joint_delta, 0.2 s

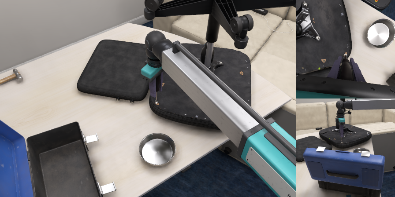R joints 3 88 363 0 -88 -22, 931 -39 148, 0 0 -100, -33 94 0, 32. Torso joints 685. Camera 239 413 1070, 56 -33 -76, -54 -84 -3

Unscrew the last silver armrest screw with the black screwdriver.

R500498500500502264468
